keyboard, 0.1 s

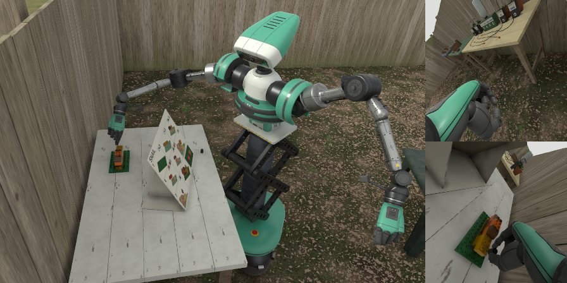R -438 916 1339, -26 96 -7, 18 -3 -98, 3, tips 15 33 124, 16 57 126, 6 45 63, -10 42 56, -22 41 51. L 591 827 695, 1 100 1, 40 -1 92, 0, tips 17 -37 106, 18 -57 108, 6 -43 74, -10 -40 66, -21 -39 59. Base. Camera 1001, 3 55 83, 100 -5 0

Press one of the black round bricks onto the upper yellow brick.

R> d1 f1 x3
